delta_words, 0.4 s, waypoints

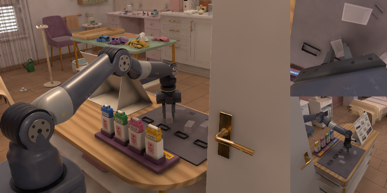R 80 612 1247, 0 100 0, 100 0 4, 29. Base. Camera 647, -2 38 93, 100 5 0

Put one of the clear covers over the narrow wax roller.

R left 15 up 27 near 16 ccw 3 close 28 B500500500
